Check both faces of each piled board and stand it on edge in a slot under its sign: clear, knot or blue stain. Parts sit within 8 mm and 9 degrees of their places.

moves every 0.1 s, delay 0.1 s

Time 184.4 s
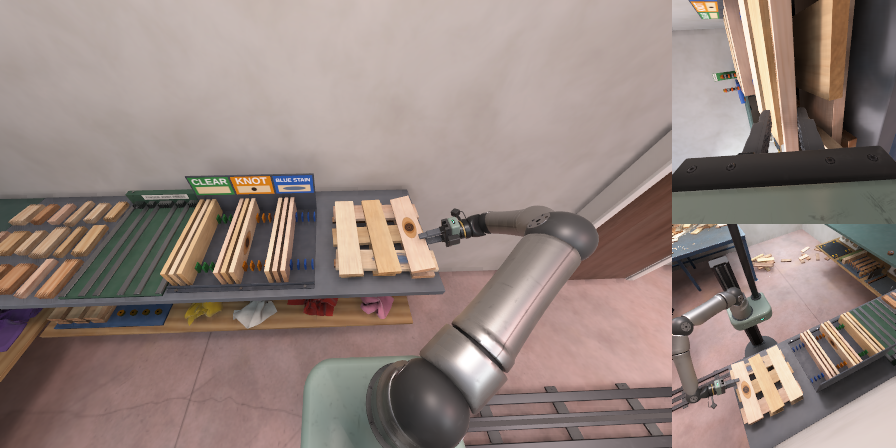C548 R577666380407538498538593502030e605585317

hold
hold
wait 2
R499497500500500497500
R498492500500500494500
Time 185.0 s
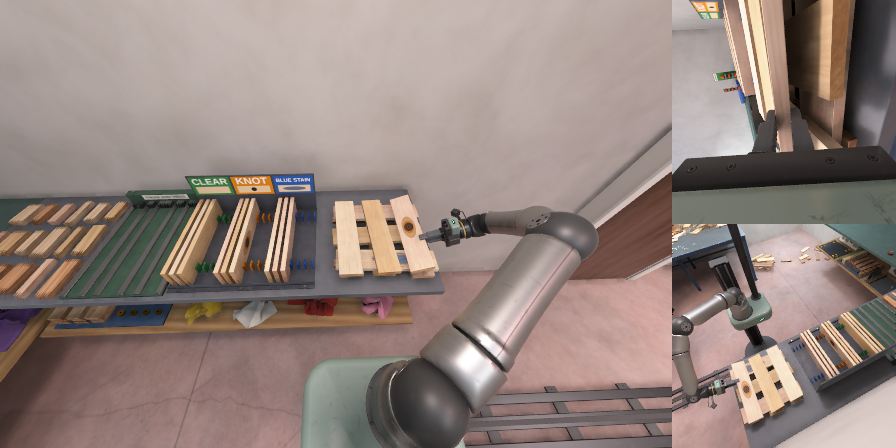C548 R577666380407537498537593502015e605585318

R496485500501500490500
R493479500501500487500
R488475499501500484500
R483475499501500482500
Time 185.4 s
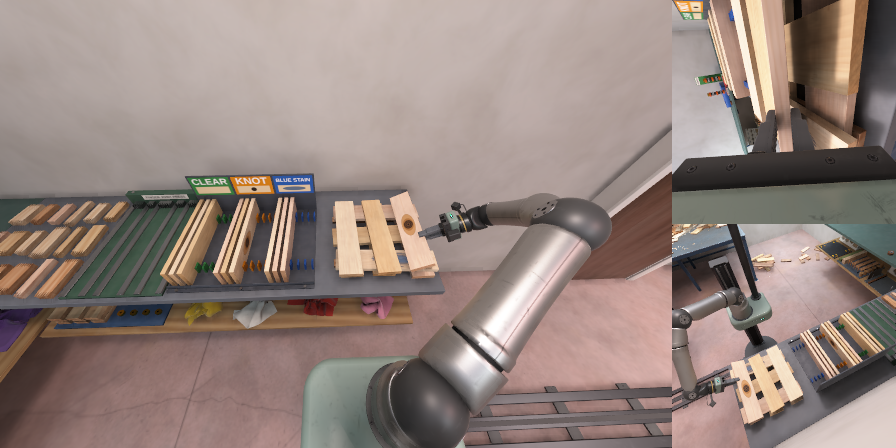C548 R575660380414551498551586501015e599573316

R478477500502500481500
R472479500502499482500
R466482499501499482500
R461485499501500482500
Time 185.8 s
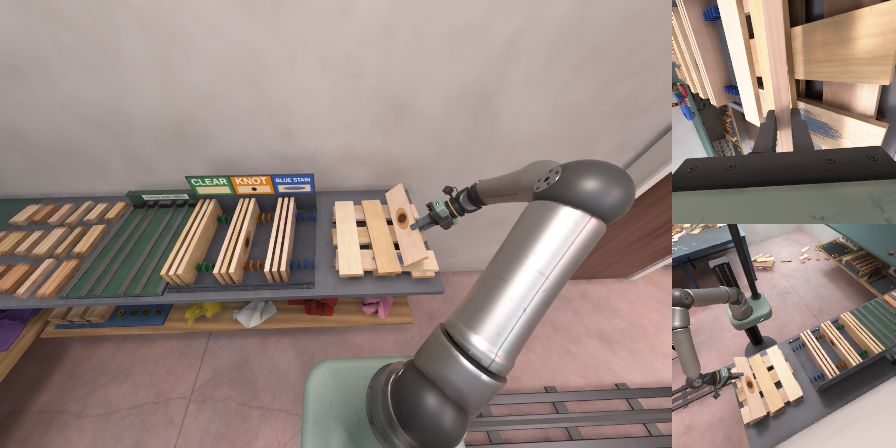C548 R565651379432573499573568503015e584552312

R455487499501499482500
R452489500501499482500
R451492500501500483500
R452494499502500484500
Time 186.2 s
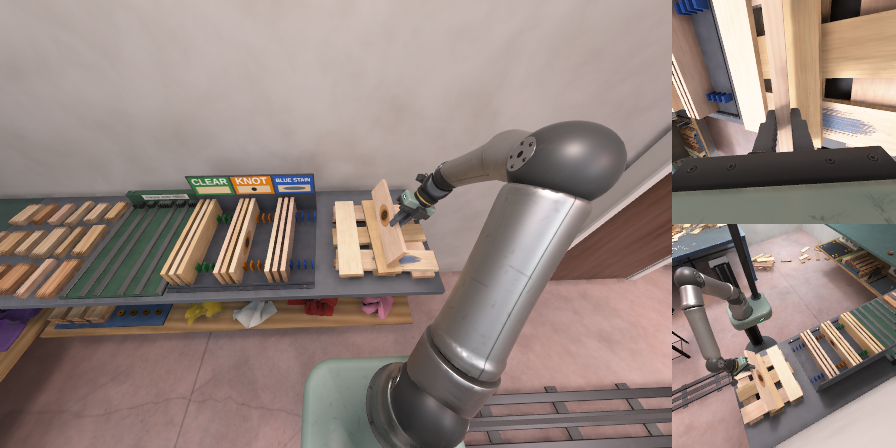C548 R546645379455589499589545503015e563538308

R454496499502499486500
R456497499501499487500
R460499500501500487500
R462498500501500488500
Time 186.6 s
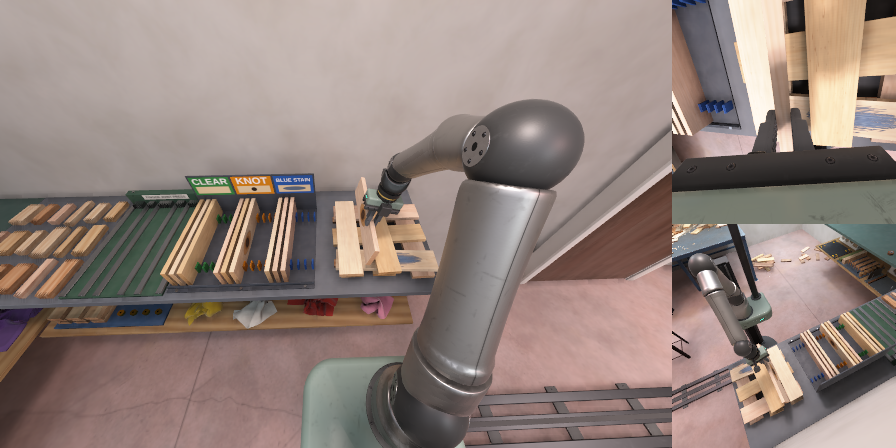C548 R526644379476597500597524504015e546533306

R466499499501500488500
R470499499501499489500
R477499500501499491500
R487500501501500494500
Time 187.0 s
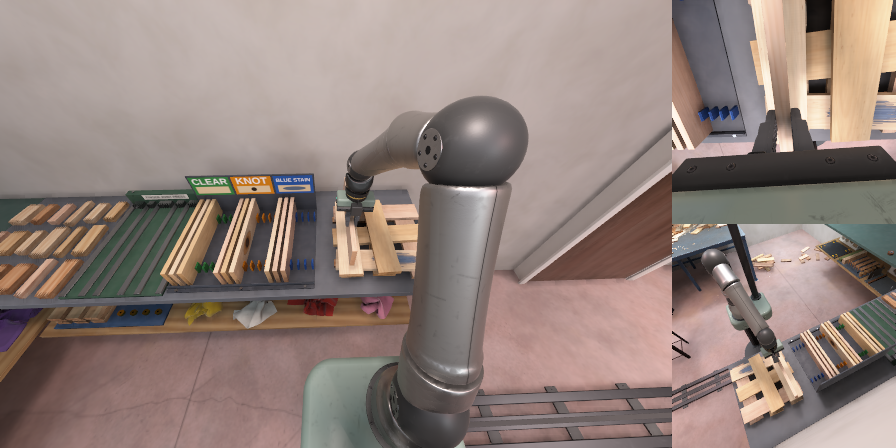C548 R512643378493600501600507504015e533533306

R494500500
hold
hold
hold
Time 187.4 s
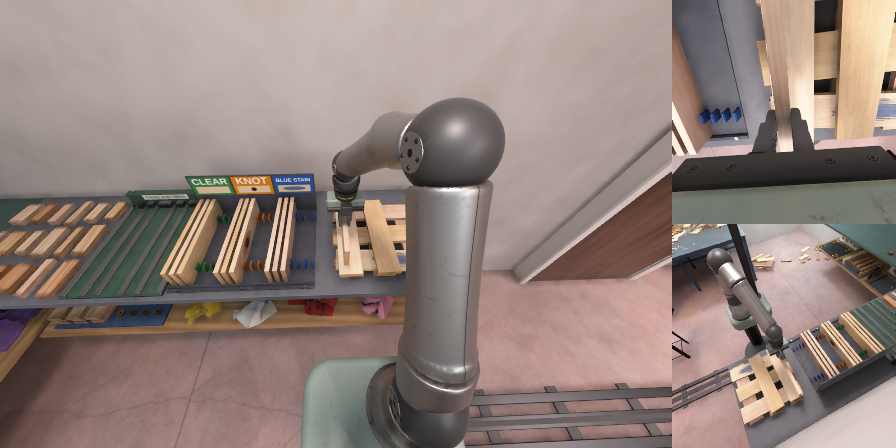C548 R507643379500600502600500504015e530533307

R493498498500500500500
R484496496
R469495492500500501500
R457494489
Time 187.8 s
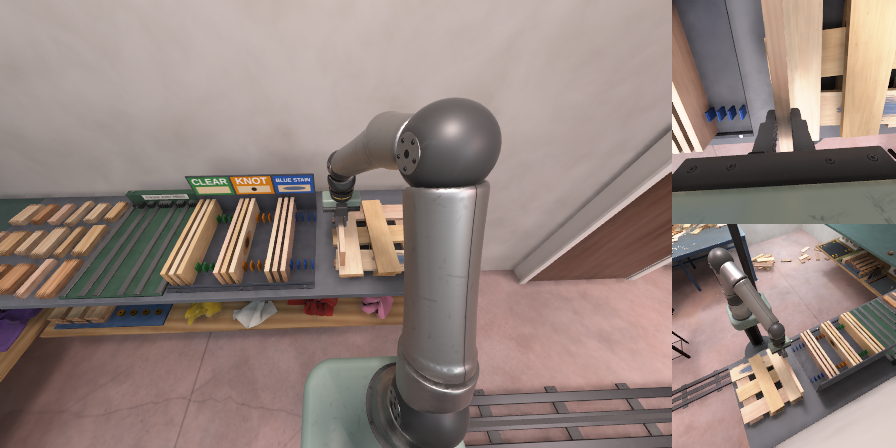C548 R502643377500600501600500504015e528533306

R450495488500500501500
R447497488
R447499489499500502500
R446499491
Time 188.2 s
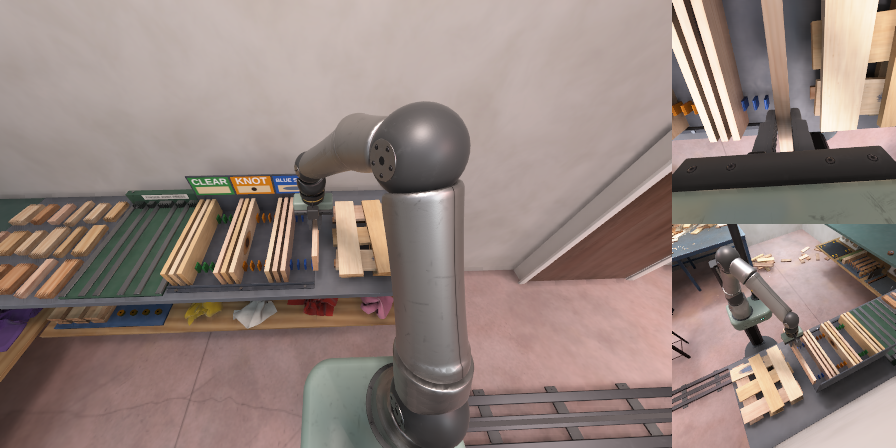C548 R480641372499600500600501504015e521534306

R446500492500499502500
R445500494501499502500
R446500496501500502500
R446501499501500502500
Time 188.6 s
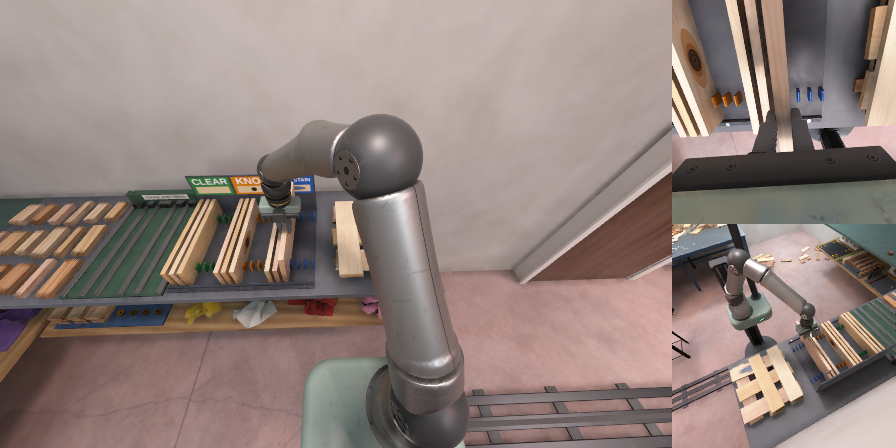C548 R456641369496600500600504504015e511538309

R446501502501500503500
R445502505500501503500
R447505509500501503500
R452511512501500503500
